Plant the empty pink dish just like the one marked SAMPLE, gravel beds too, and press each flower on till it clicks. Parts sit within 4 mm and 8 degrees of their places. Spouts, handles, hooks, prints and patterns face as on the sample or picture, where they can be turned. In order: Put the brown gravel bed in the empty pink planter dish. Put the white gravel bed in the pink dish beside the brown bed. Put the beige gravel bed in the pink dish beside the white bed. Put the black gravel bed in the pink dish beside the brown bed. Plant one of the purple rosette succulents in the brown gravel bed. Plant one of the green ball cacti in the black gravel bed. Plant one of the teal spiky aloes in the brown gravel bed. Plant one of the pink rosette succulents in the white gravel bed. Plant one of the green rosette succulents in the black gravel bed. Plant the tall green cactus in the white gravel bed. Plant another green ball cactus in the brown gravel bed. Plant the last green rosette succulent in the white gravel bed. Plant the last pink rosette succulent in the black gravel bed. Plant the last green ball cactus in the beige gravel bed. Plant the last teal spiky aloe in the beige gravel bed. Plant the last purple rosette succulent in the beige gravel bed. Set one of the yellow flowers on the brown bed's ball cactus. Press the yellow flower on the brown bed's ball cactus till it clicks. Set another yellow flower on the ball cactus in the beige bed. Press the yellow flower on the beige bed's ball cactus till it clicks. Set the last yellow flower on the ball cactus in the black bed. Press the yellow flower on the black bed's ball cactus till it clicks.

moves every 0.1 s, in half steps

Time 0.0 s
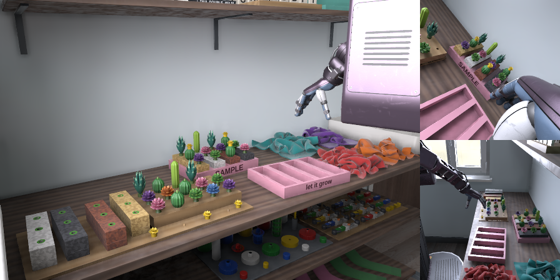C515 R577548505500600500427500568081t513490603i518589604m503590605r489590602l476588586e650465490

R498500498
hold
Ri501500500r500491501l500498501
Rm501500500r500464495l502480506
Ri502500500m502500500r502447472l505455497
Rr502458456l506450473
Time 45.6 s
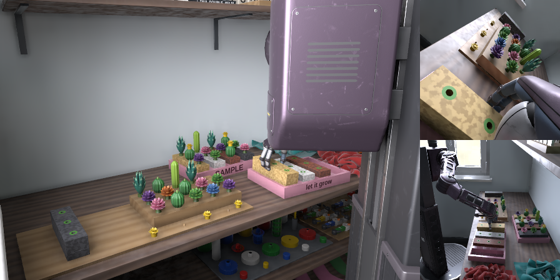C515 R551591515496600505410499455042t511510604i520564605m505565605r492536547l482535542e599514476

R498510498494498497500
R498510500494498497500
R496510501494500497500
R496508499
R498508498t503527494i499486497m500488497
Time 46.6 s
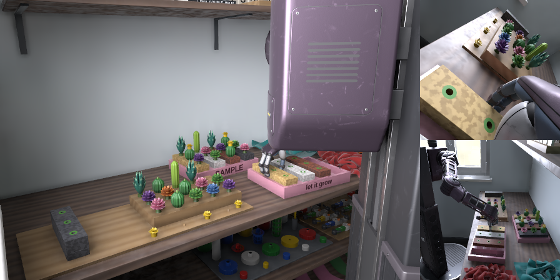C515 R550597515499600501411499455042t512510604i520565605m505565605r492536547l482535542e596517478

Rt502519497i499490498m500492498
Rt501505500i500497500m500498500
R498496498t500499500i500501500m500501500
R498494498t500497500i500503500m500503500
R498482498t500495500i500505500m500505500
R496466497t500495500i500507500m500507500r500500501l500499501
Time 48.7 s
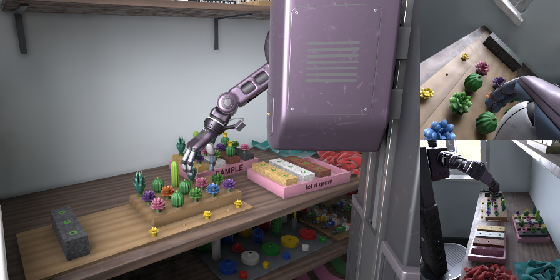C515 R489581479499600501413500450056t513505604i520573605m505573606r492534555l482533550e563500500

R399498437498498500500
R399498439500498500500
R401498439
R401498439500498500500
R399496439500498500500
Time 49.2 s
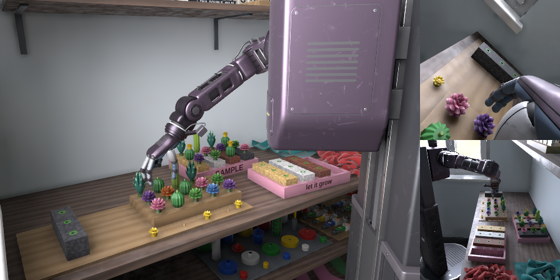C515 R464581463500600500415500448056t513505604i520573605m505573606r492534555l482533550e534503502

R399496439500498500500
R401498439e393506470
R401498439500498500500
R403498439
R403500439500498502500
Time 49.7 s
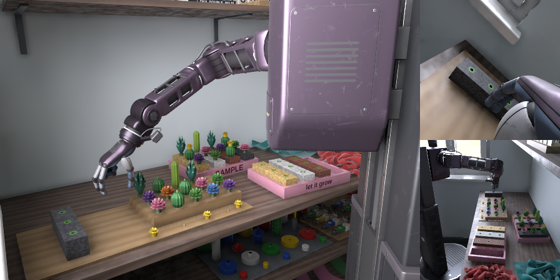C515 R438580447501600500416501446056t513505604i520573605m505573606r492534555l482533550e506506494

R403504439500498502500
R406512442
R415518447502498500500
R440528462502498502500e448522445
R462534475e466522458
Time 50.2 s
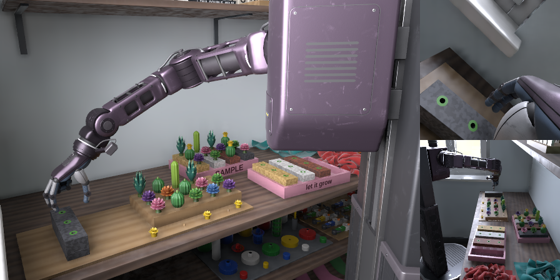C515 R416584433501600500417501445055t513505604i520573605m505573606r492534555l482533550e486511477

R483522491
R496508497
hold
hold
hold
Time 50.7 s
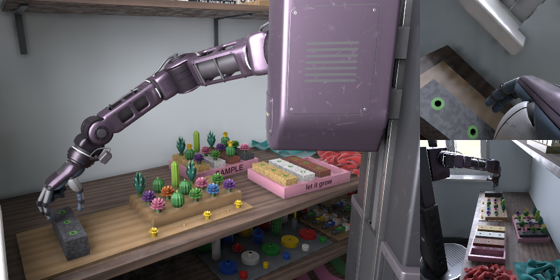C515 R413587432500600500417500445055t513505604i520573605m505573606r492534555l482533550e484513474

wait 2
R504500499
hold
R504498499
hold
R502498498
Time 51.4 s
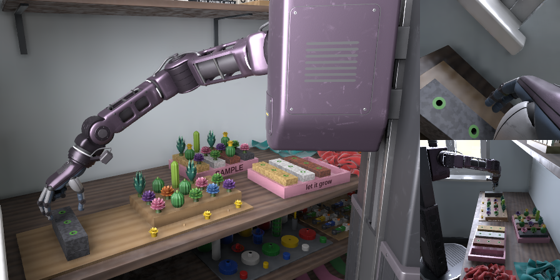C515 R414587432500600500417500445055t513505604i520573605m505573606r492534555l482533550e484512475

hold
R502506498
R500520498
R500530498
R500534498
R502530498
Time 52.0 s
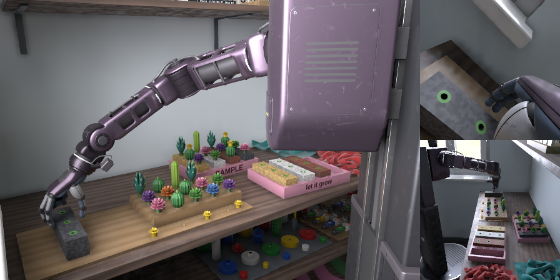C515 R414593433500600500417500445055t513505604i520573605m505573606r492534555l482533550e484516473

R502524498500500500500
R502514498
hold
hold
hold
Rt500506500i500490500m500490500
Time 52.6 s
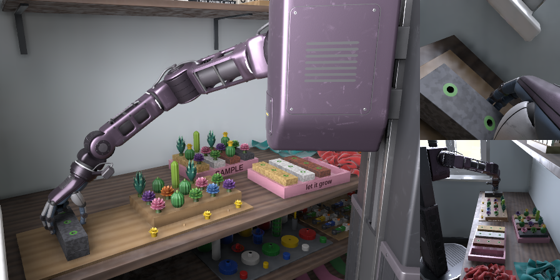C515 R414597433500600500417500445055t513505604i520573605m505573606r492534555l482533550e484519472

hold
Rt500505500i500496499m500495499
Rt500502500
Rt501513499i499495499m500494498r500500499l500500499
Rt501524496i499488499m500488497r500500497l500500498
Rt502530493i499484498m500484496l501500498
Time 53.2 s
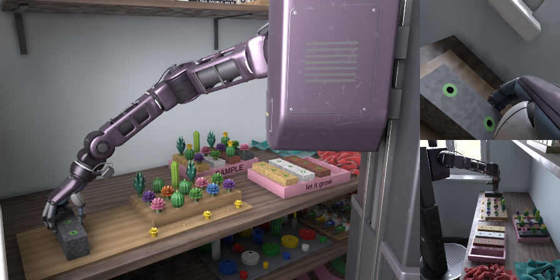C515 R414597433500600500417500445043t513511604i520566605m505567605r492534553l482533548e484519472

Rr500500498l501501498
R500488498t502530492i499483497m499483495r500500498l501501498
R502470498r500500498l500500498
R500446498m499484495r500500498l500500498
R502422498e501450520
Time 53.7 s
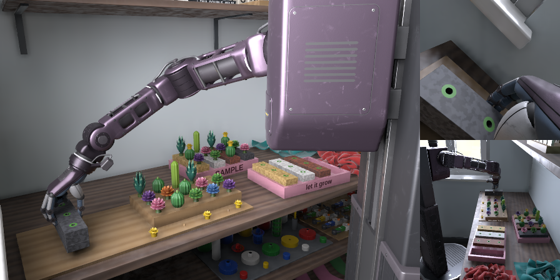C515 R414590433500600500417500445042t512511605i520566605m505566605r492534550l482534545e484516474

R501404496t503529493i498485497m500485496r500500498l500500498
R501394496t502527493i498486497m500486496
R503400496t502525495i499487498m500487497r500501498l500501498
R502408498t502524495i499488498m499488497
R502434498t502523495
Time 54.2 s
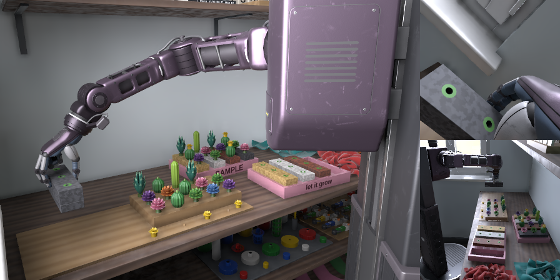C515 R414566433500600500417500445043t513511605i520566605m505566605r492535548l482535543e486502479

R503466496t502522496i499489498m499489497r499501499
hold
Rt502525495i499487498m500487497r500501499
Rt502526494m500487496
Rt502528493i499486497m500486496r500501500 B499499499
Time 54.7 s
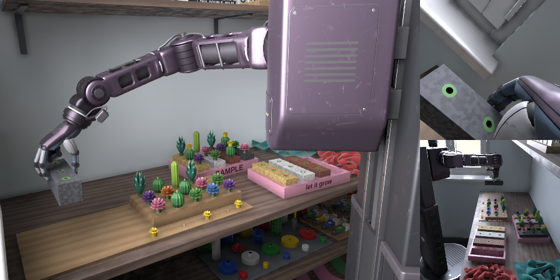C515 R414564433500600500417500445043t513511604i520566605m505566605r492536547l482535543e487500480

B493496496
R502496498t502529493 B481489490
Rt502528493 B468481482
B457475476
Rt502527494i499486498 B451473473
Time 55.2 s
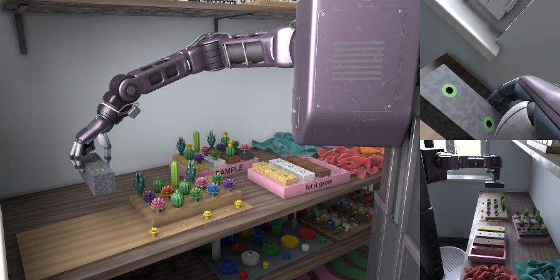C515 R433564447500600500414500450042t513511604i520566605m505566605r492536547l482535543e505500489

B449472473
Rt501526495i499487498m499487497 B453473474
Rt501525495i499488498m499488497 B460477478
Rt501523495 B472484484
Ri499489498m500489497 B485492492
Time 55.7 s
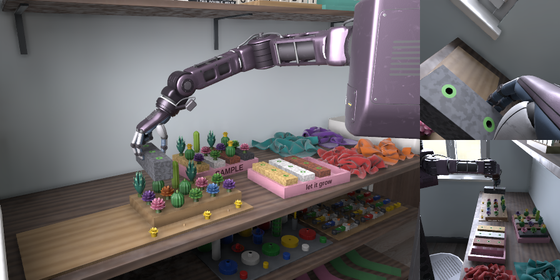C515 R462563465499600500410499457043t513511604i520566605m505566606r492536547l482535543e538500501

hold
Rt502525495i499488498m500488497
Rt502527494i498487497m500487496
hold
hold
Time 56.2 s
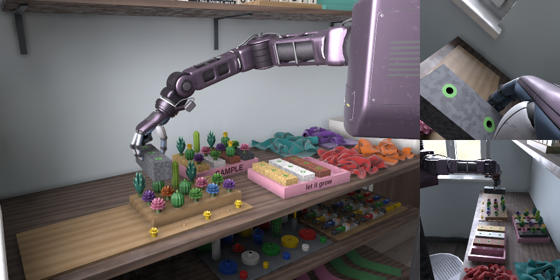C515 R461564465500600500410500457043t513511604i519565605m506566606r492536547l482535543e540500501

hold
Rt502528493i499486498m499486496
Rt502529493
hold
hold
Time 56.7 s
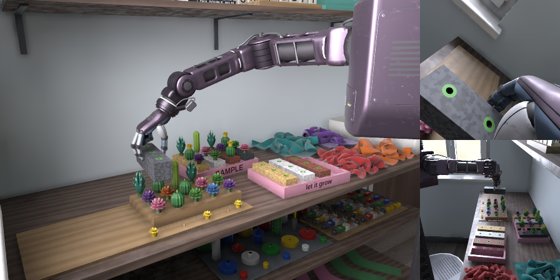C515 R461564465500600500410500457042t513511604i519566605m505566606r492536547l482535543e540500501

R508476499t502528493
R517460505t502527494m500487496
R545464522
R577484537502500500500t502525495i499487498
R597498549
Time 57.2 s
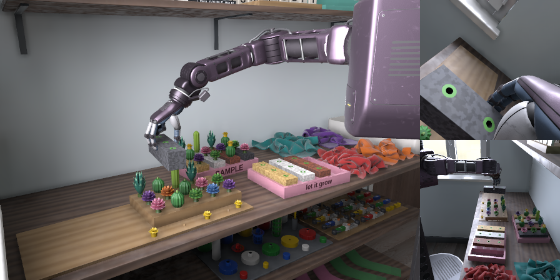C515 R472559471499600501410500457043t513511604i519566605m505566605r492536547l482535543e548497507

R603506552i499488498m500488497
R603512552502498500500t501524495
R605514552
R605514552
R605514552
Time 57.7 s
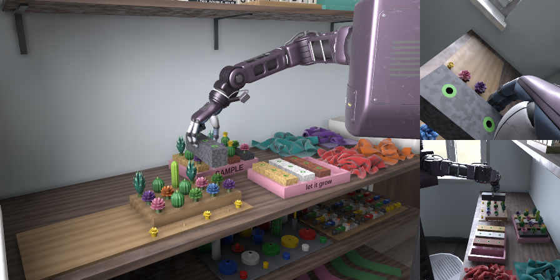C515 R498562485499600502410500456043t513511604i519566605m505566606r492536547l482535543e576499517

R605514552502498500500
R605514552
R603514552
R603514554502500500500
R603514552e604502473
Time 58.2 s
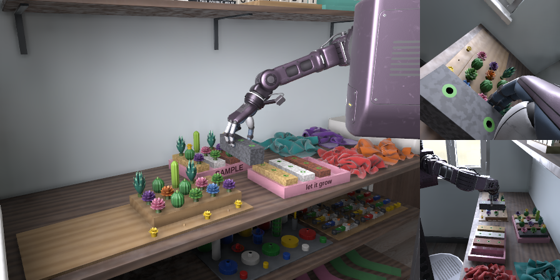C515 R524566500498600503410499456043t513511604i519566605m505566606r492536547l482535543e605500516

R603514554502498498500e599506466
R603512554502498498500
R601512553504498501500
R601514551
R603514554
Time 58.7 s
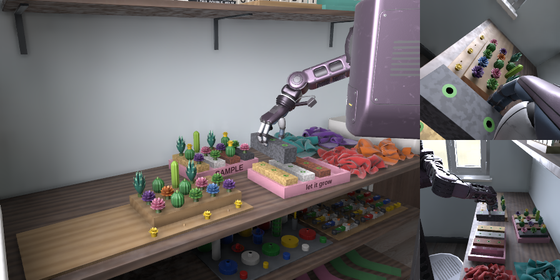C515 R551570514497600505411500455043t513511604i519566605m505566606r492536547l482535543e628501506

R601514553502498500500
R601514553e552520458
R601514553e543524461
R601514553502500498500
R601514553504500499500
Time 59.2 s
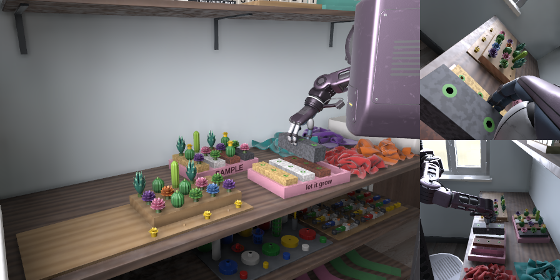C515 R577575528497600506411499454043t513511604i519566605m505566606r492536547l482535543e641506496

R599516553
R593522550502498500500
R582532544
R556540532
R528542517502500498500
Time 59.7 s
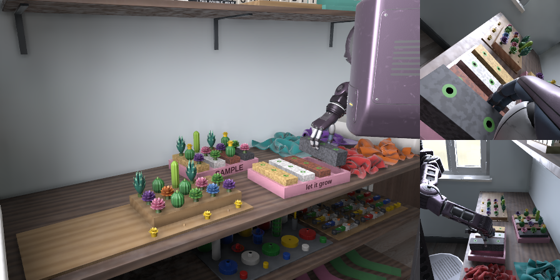C515 R598583539495600506411499454043t513511604i519566605m505566606r492536547l482535543e642512493

R507526505
R500508500
R498498498
hold
hold
hold
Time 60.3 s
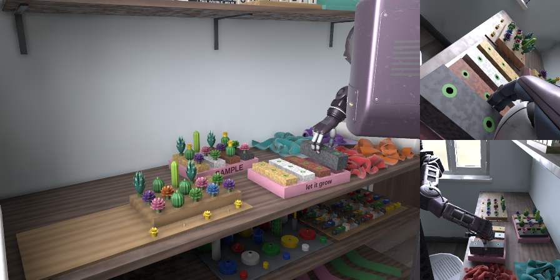C515 R598586540496600507411500454043t513511604i519566605m505566606r492536547l482535543e641514494

hold
R494496497
R492496499
hold
hold
R498498498
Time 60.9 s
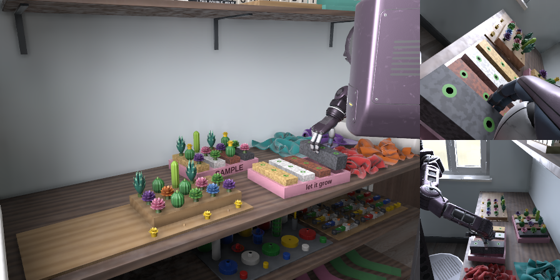C515 R598585540496600507411500453043t513511604i519566605m505566606r492536547l482535543e641514494

hold
R498500498
R497502495
R497506495498500502500
R497508495
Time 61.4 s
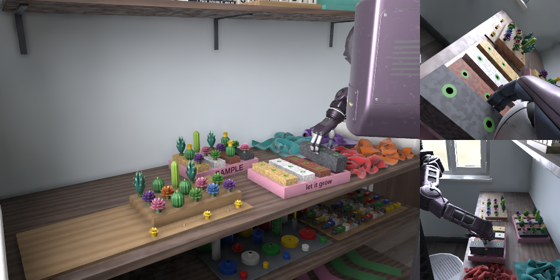C515 R598587540495600506411499454043t513511604i519566605m505566606r492536547l482535543e640514494

R496510497
R496510497
R499508496
R501506492
R501506492
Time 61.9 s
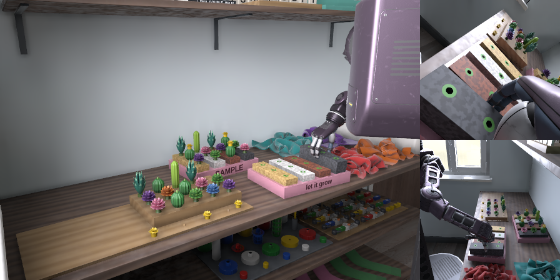C515 R598590539495600506411499454043t512511604i519566605m505566606r492536547l482535543e640516494

R499506496498500500500
R498508498494500497500
R498510498494498497500
R498510500494498497500
R496510499494500497500
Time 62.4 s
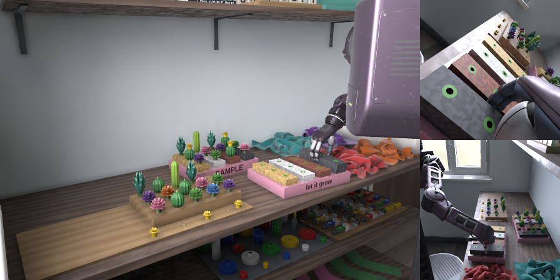C515 R597593539497600502412498453043t512511604i519566605m505566606r492536547l482535543e637518496

R496508499494500497500
R496508501494500497500
R498508500
R496508499
R498508498
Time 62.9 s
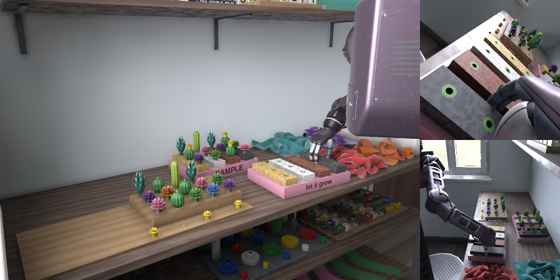C515 R597596540498600499412498453043t513510604i519566605m505566606r492536547l482535543e634520498

R498508498
R498504498
hold
Rt501526494i500488498m499488497
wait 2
R498500498t500513498i500493499m500493498
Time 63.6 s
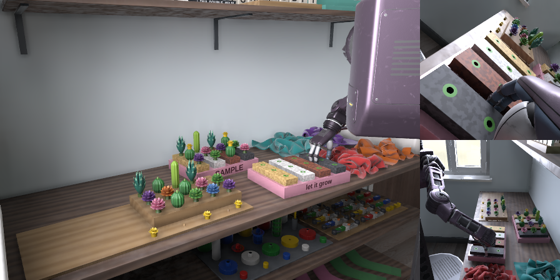C515 R597597540498600499412498453043t513511604i520566605m505566606r492536547l482535543e633521498

Rt500499500i499500500m501500500
R498498498t500498500i500502500m500502500
R498494498t500496500i500504500m500504500
R498480498t500491500i500510500m500510500r500500501l500500501
R496464497t500493500i500508500m500511499r500500503l500499504
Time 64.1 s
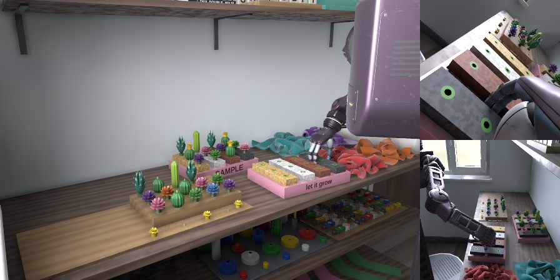C515 R597594540498600499412498453058t512503604i520574606m505573606r492536548l482535543e634520498

R489446492500504498500t500497500i500504500m500508499r500498505
R476436484500510498500m500501500r500499503l500499502
R447444465500514500500t500501500m500498500r500498503l501499503
R420462446500518500500r500499503e522462489
R403476437500520500500e511468498
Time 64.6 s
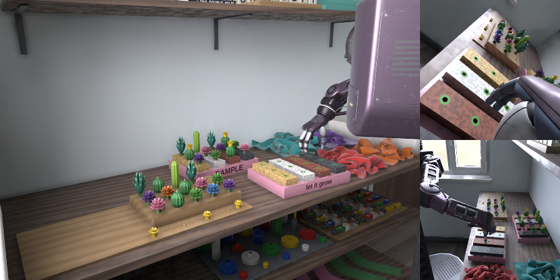C515 R585582532500600500407499463061t512502604i520576606m505576605r492534554l482533549e641510495

R397484434500522500500r500500502l500500501
R397490436500524500500l500500501
R397494436500524500500r500500501l500500501
R401494437500524500500
R405494438500526500500
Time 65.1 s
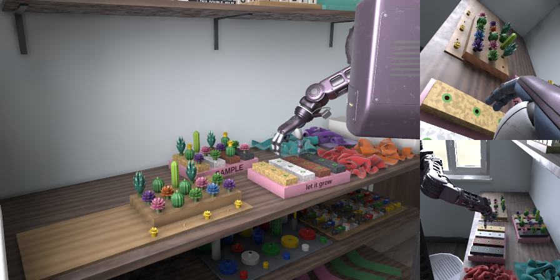C515 R560580516500600501401500483061t512502604i520576606m505576605r492534555l482533550e636501500

R409494438498524500500e440472547
R415496439498520502500
R414494443500522502500
R411494440500524500500
R402494441500524500500e408518541
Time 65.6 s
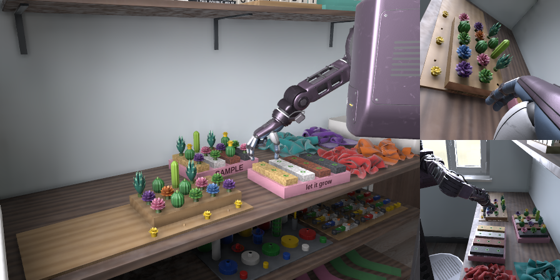C515 R538578500500600500400500503061t512502604i520576606m505576605r492534555l482533550e621502510

R399496439502524500500e375500546
R399502437500522500500e360496537
R403510437500520502500e356506523
R419518448500518502500e377512510
R444530460500514500500e407520501
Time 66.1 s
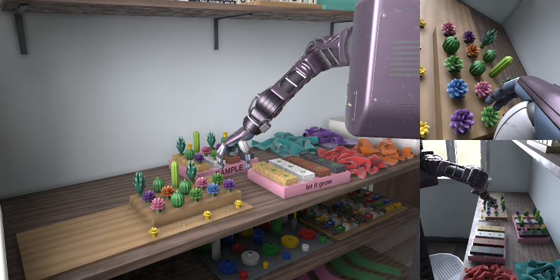C515 R515581486500600500402500520061t512502604i520576606m505576605r492534555l482533550e587503518

R465530476500508500500e438518496
R486518488
hold
hold
hold
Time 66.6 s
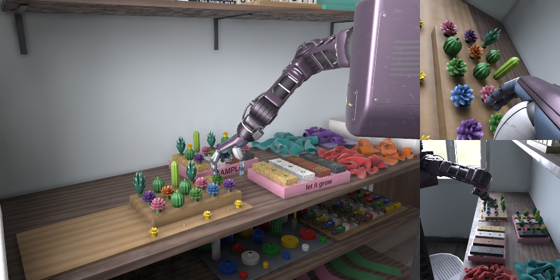C515 R512584484500600500402500522061t512502604i520576606m505576605r492534555l482533550e579505517

hold
R500500498
R502500498
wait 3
R498524498t500510500i500492500m500490500
R498544498t500512500i500489500m500488500
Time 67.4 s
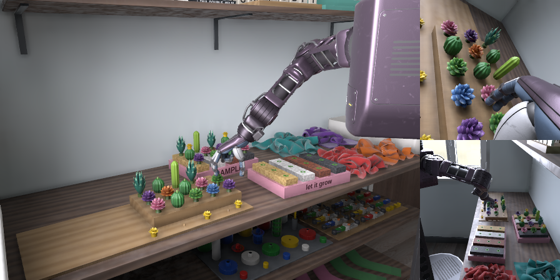C515 R512586484500600500402500522056t512505605i520574606m505573605r492534555l482533550e579506517

R498548500t500512500i500490500m500488500
R498534500t500511500i500488500m500489500
R500520498t500509500i500494500m500495500
Rt500497500i500494500m501500500
R502504498t501504499i499497499m500497499
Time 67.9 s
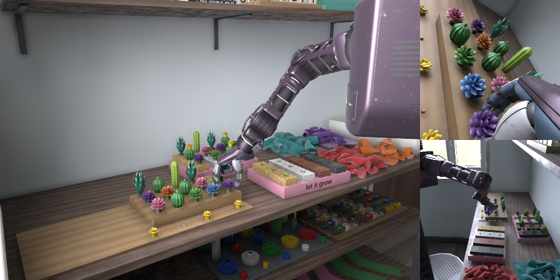C515 R512593484500600500402500522034t512515605i520561606m505562606r492534555l482533550e576510516

Rt501511498i499495499m500494498r500500498l500500498
Rt502517496i499495498m500493497l501500498
Ri499494498m500494498r500500497
Rt502517496i499493498m500492498l501501498
Rt501516497i499492499r500500498
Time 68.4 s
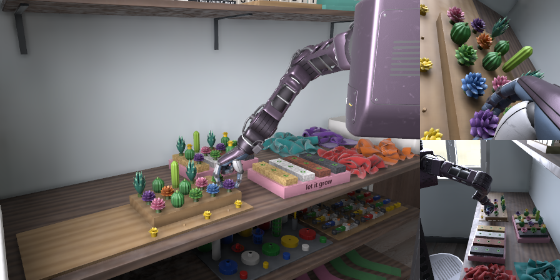C515 R512594484500600500402500522032t513516604i520560605m505561605r492534552l483533547e576510516

Rt501515497r500500498l500500498
R500490498
R500472498r500500498l500500498
R500446500t501513497i499493498m500493498r500500498
R504424501500502500500t501511499i499494499m500494499r500500498l500501498
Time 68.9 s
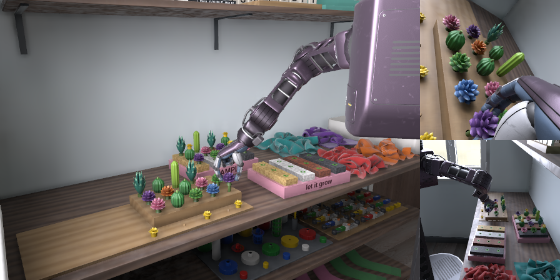C515 R512586484500600500402500522032t513516604i520560605m505560605r492534549l482533544e578507517

R526426514t501511498r500501498
R559448536500502500500t501512498
R585468553500502500500t501514498m500493498l500501499
R593480560500502500500t501513498m500494498r499501499
R595488560500504500500t500512498
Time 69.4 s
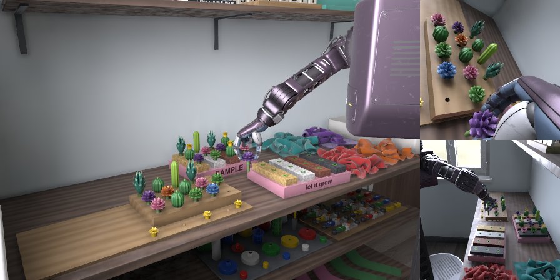C515 R530576496500600500403500524032t513516605i520560606m505560606r492535547l482535543e604501516

R593492560r500501499e625490456
R593492560500504500500r500501500e616484450
R595492562500504500500
R597494563500504498500
R593494562500504498500t501514497m500493497
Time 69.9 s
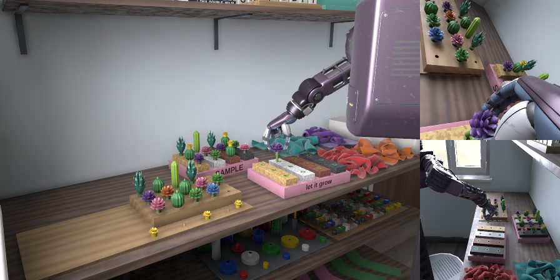C515 R554574512500600499404500527032t512516605i520560606m505561605r491536547l482535543e631495504

R589496560t501515496i499493498m500492497
R586498557502504500500t501516496i499492498
R582500556
R580506556t501515497i499493499m500492498
R571516550500502498500t501512498i499495499m500494498
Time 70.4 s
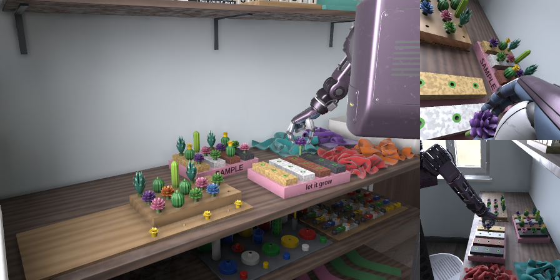C515 R576574527500600500405500530032t512516604i520560606m505561605r491536547l482535543e629475502

R551528535t501513498i499494499
R533532520t501514497i499493498m500492498
R515520507t501515497
Rm500493498
R499500496t501511498i499495499m500494498
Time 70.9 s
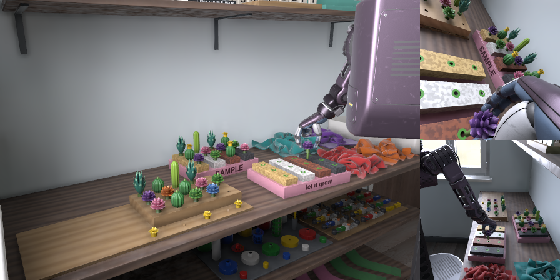C515 R582579531500600500405500530032t512516604i520560605m505560605r491536547l482535543e624475505

hold
R498500498
R498504498t501512498
R497508495
R497510495
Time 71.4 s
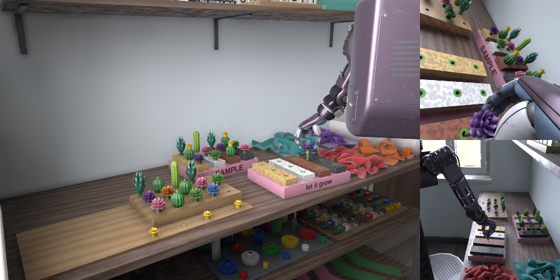C515 R582580531500600500405500530032t513516604i520560605m505560605r491536547l482535543e624476505

R497510495
R496510499
R496510501
R496512501500502500500
R496512499
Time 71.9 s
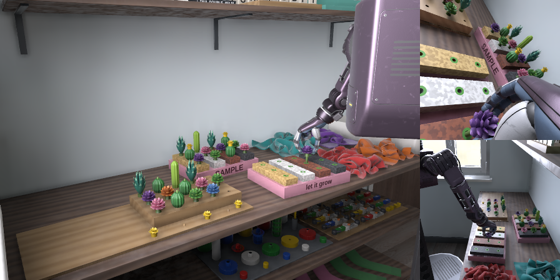C515 R582583531500600500405500531032t513516604i520560605m505560605r491536547l482535543e624479506

R498510498
R500512498t501513497i499494499
R500512498t501514497m500493498
R500514498t501515497i499493499m500492498
R500516498t501516497i499492499
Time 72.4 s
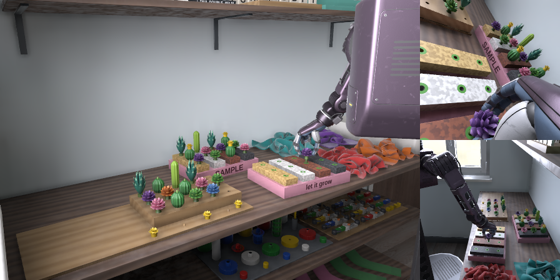C515 R582586531500600500405500531032t513516604i520560605m505561605r491536547l482535543e624481506

R500516498
R498514498
R500514498t501515497i499492498
R500516498
R500516498
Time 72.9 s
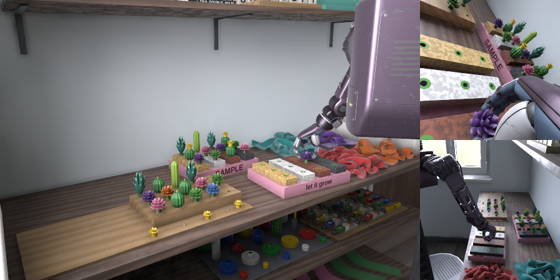C515 R581589531500600500405500531031t513516604i521560605m505561605r491536547l482535543e624484507

R500512498
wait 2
Rt501510498i499495499m500494498
R500502498t500502500i500499500m500499500
Rt500498500i500501500m500502500
R500498498t500497500i500503500m500503500
R498484498t500494500i500508500m500506500r500500501l500500501
